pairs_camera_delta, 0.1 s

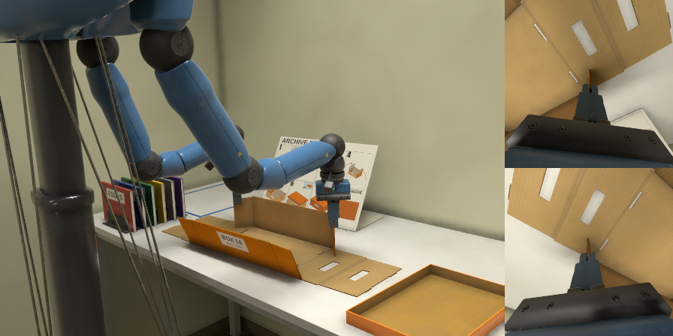R 235 157 1571, 6 97 23, -100 4 7, 2. L -51 110 1850, 6 97 23, -6 -23 97, 2. Base. Camera 617, -5 -97 -22

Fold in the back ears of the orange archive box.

R: position x=-22 y=+3 z=+7 rotation rx=+0.9 ry=+23.2 rz=+6.3 grip=-2 | L: position x=+8 y=+6 z=-21 rotation rx=-1.9 ry=-23.5 rz=-4.5 grip=-1
